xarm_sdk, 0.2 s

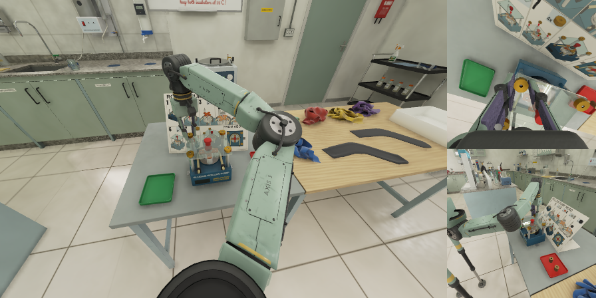R 773 34 961, 0 0 -100, 37 -93 0, 26. Base. Camera 239 -15 1311, 75 -13 -65, -18 -98 0
arm.set_servo_cartesian([772.8, 34.1, 960.5, 179.8, 0.2, 21.4])
arm.set_gripper_position(181)
base.move(0.0, 0.0, 0.0)

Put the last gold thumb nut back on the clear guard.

arm.set_servo_cartesian([772.8, 34.1, 958.5, 179.8, 0.2, 8.9])
arm.set_gripper_position(129)
base.move(0.0, -0.1, 0.0)
